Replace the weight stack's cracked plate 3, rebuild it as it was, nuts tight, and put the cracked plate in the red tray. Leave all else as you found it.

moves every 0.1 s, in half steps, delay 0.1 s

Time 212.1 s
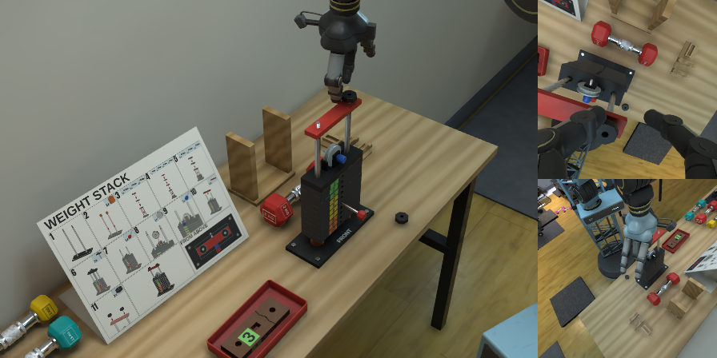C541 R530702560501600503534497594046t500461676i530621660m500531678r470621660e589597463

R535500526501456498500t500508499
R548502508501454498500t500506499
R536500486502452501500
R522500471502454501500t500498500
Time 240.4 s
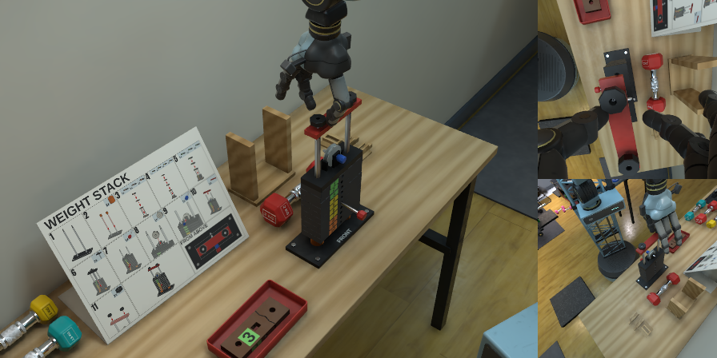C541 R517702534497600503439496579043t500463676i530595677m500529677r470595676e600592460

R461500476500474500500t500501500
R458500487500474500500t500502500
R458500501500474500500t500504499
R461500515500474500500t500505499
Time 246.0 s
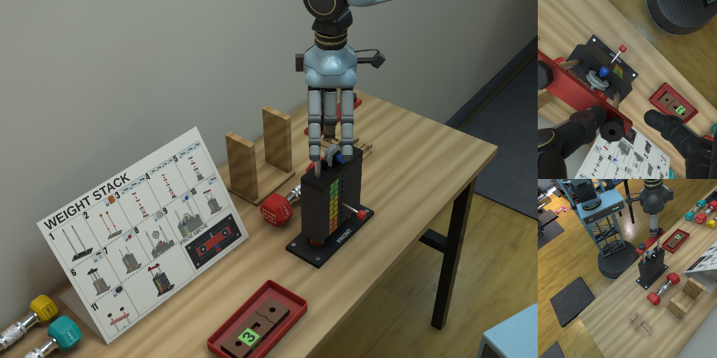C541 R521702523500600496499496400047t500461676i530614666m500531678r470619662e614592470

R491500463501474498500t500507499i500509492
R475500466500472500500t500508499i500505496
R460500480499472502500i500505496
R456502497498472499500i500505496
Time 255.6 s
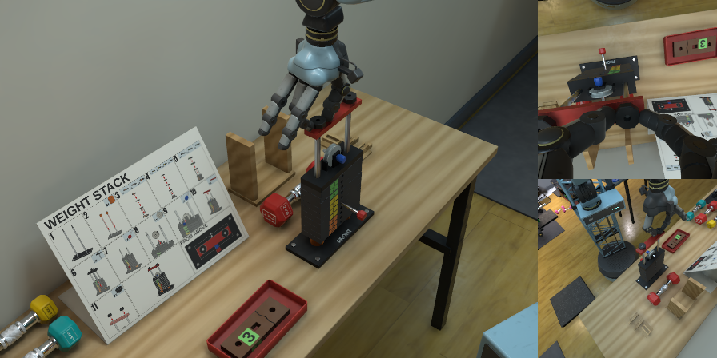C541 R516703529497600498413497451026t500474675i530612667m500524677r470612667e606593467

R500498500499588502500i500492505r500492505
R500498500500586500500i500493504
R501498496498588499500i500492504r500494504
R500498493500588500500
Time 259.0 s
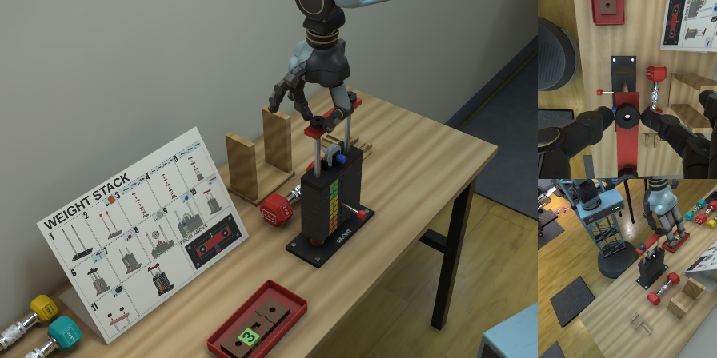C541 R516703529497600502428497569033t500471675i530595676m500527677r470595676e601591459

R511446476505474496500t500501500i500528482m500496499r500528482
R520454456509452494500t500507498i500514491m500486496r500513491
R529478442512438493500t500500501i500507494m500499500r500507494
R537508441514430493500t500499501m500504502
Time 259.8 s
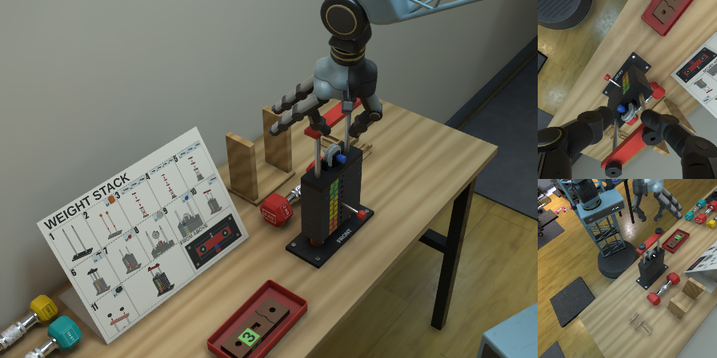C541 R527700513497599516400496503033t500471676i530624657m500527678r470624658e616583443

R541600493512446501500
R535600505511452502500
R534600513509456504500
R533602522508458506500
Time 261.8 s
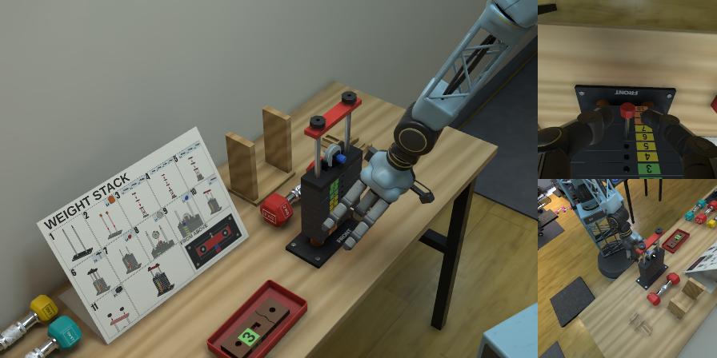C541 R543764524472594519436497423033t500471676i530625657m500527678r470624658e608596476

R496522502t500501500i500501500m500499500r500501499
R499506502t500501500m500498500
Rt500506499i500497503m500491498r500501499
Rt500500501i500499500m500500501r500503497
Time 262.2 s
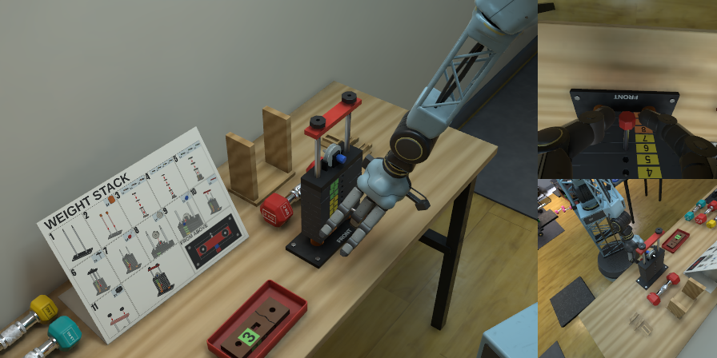C541 R542768524472594519436497423028t500473675i530625657m500524678r470622660e603599479

Rt500503501m500498501
Rt500503500m500498501
Rt500505500m500495500
Rt500505500m500495500
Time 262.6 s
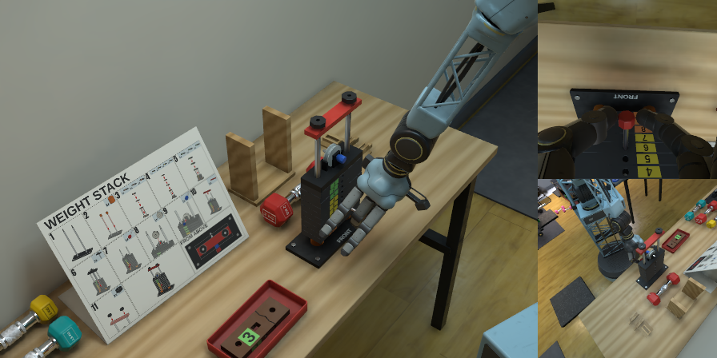C541 R542768524472594519436497423019t500477676i530619662m500519678r470621661e603599479

Rt500502500m500499500
Rt500505498i500504496m500492497r500503497
Rt500510496i500501500m500483493r500499501
Rt500514494i500497503m500476489r500495504
Ri500494505m500478490r500493506
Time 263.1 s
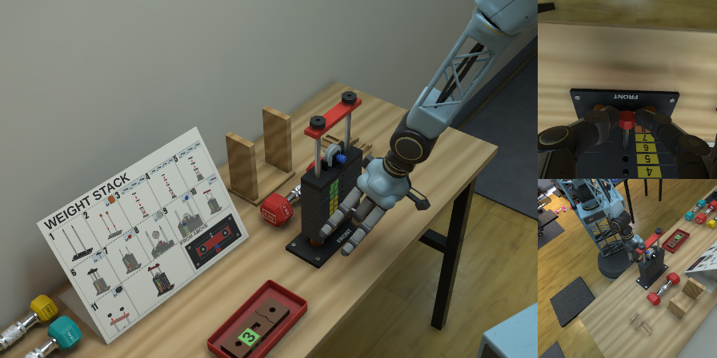C541 R542768524472594519436497423016t500479676i530619662m500518678r470620661e603599479

Rt500515494i500492506m500477490r500492506
Ri500492505r500493505
Rr500495503
R497496501502500504500i500499501
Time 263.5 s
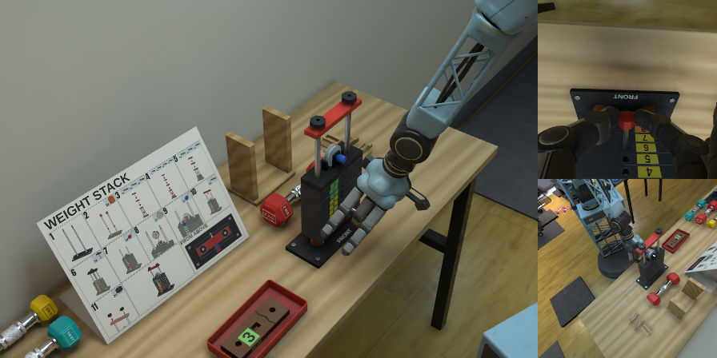C541 R542768524472594519436497423015t500479675i530610669m500517677r470610669e603599479

R496492502506500506500
R492492504507498507500
R490494508507498507500
R488498511506500509500
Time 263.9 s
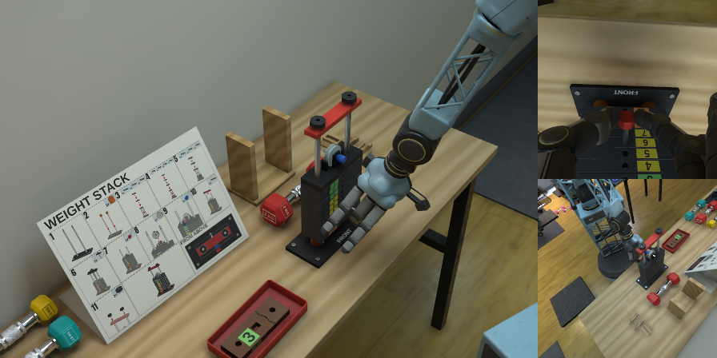C541 R541767525469592522436497423014t500479675i530606671m500517677r470603673e602599477

R485500512506500509500
R485500512507500507500
R487500513509500508500
R487500513508500510500
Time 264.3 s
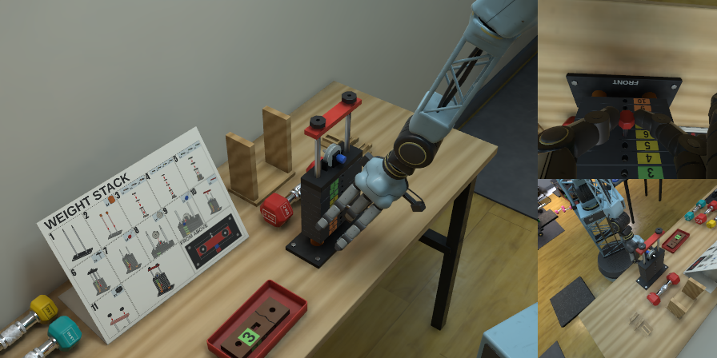C541 R538767527464589526437497423014t500479675i530607671m500517677r470603674e600600477

R487500513508500510500
R487500513507500507500
R486500510507500507500
Ri500501499m500478491r500505497
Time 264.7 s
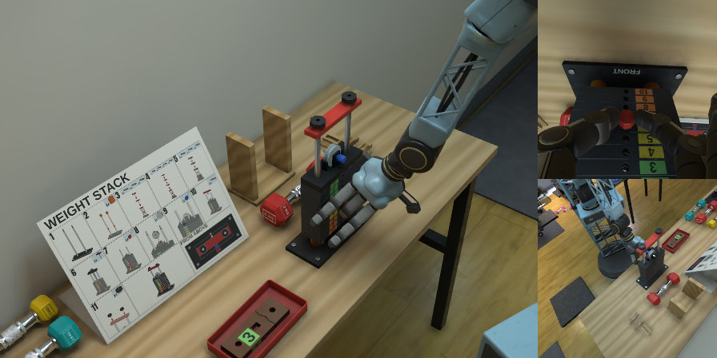C541 R534767530458585531437497423014t500479675i530607671m500517677r470603674e596601477

R498500503
hold
hold
Rt500511496i500503498m500483493
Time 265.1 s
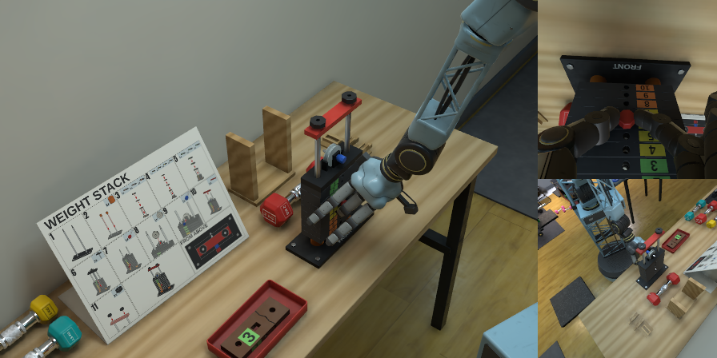C541 R534767531457584532437497422014t500479675i530604673m500517677r470607671e595601477

Rt500504499i500502499m500494498r500499500
Rt500499500i500501499m500501500r500499501
hold
Rt500499500
Rt500499500i500498501m500500499
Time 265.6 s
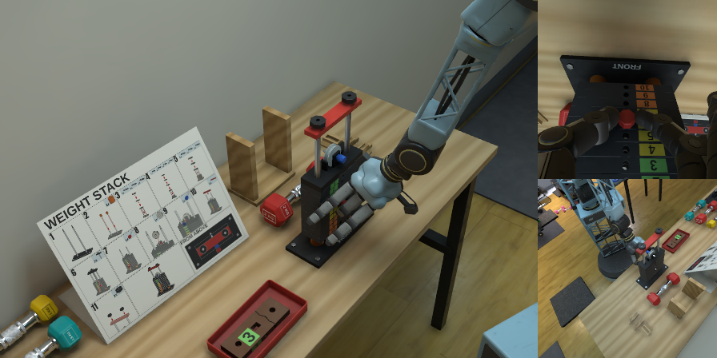C541 R534767531456584532437497422018t500478676i530603673m500519678r470604673e595601477

Rt500497500i500500501m500503500r500503498
Rt500495500m500505500
Ri500502499r500504498
Rt500499500i500503498m500502500
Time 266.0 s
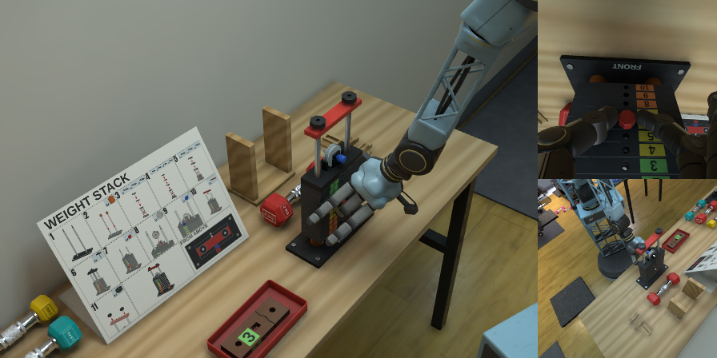C541 R534767531456584532437497422023t500475676i530604673m500521678r470605672e595601477

R501498498i500505497m500501500r500505496
R510488492t500497500i500508495m500505500r500511492
R520476485t500498500i500514490m500502500r500513490
R527464477498500496500t500495500i500510493m500505500r500512490
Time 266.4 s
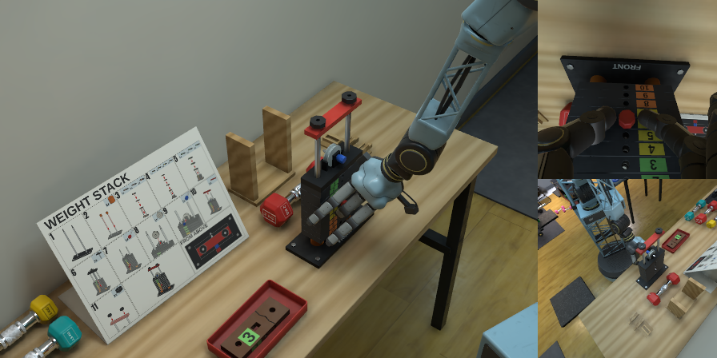C541 R534766530457584532437497423028t500474676i530607671m500524678r470610668e596601476

R528458476494500491500t500493500m500507500r500508493
R523458480488502485500t500490500i500509492m500510500r500506495
R520460485483502479500t500488500i500506494m500512500
R516460487481502475500t500487500i500507494m500512500
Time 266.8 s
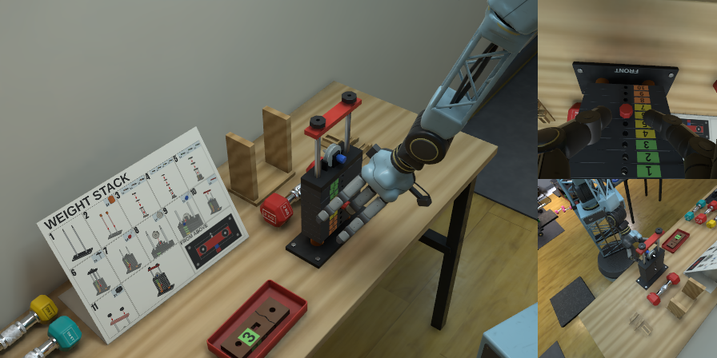C541 R541757525463589528436498423045t500465676i530619662m500533678r470624658e609593469

R517458485479500474500t500489500m500510500e557488505
R516458484481500475500m500507500e539492502
R513462485481500478500e523496501
R512470489485502480500
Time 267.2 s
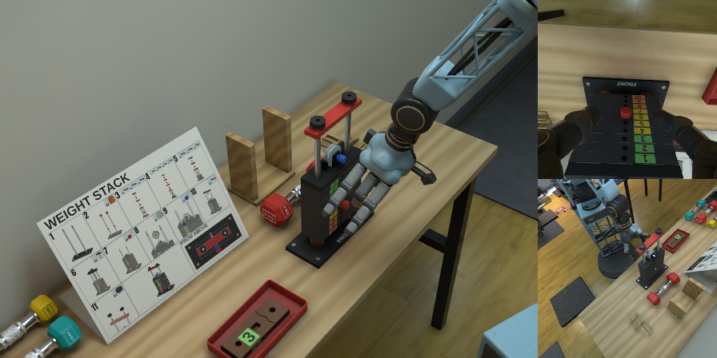C541 R545748522480597516436499423067t500454676i530625657m500544678r470625657e618590469

R508478491488500485500
R503488495491500492500
hold
hold
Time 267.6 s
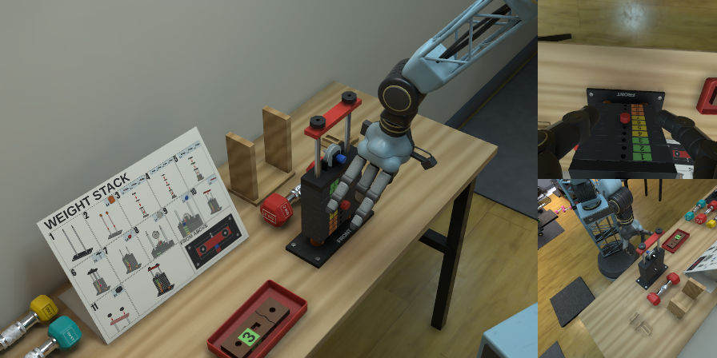C541 R546744520489599509435500424069t500453676i530625657m500545678r470625657e618590468

hold
hold
hold
hold
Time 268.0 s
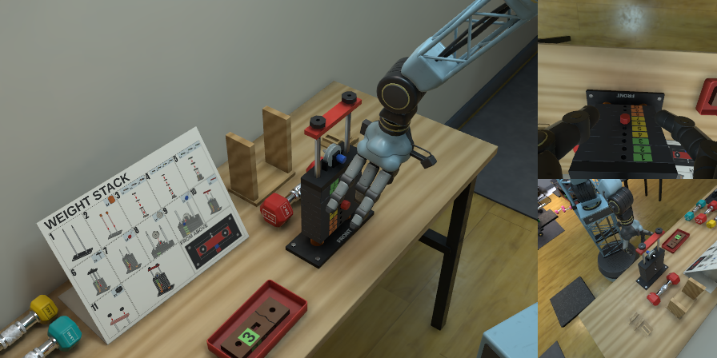C541 R547744520489599508435499424069t500453676i530625657m500545678r470625657e618590469

hold
hold
hold
hold
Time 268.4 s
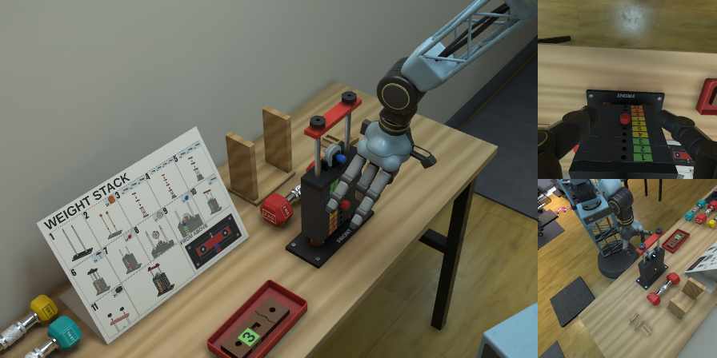C541 R547744520489599508435499424069t500453676i530625657m500545678r470625657e618590469

hold
hold
hold
hold
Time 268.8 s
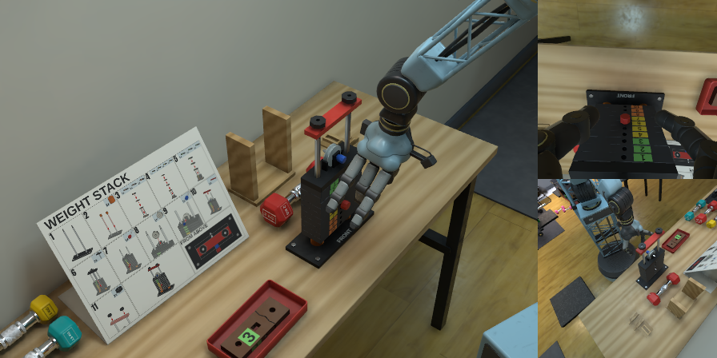C541 R547744520489599508435499424069t500453676i530625657m500545678r470625657e618590469

done
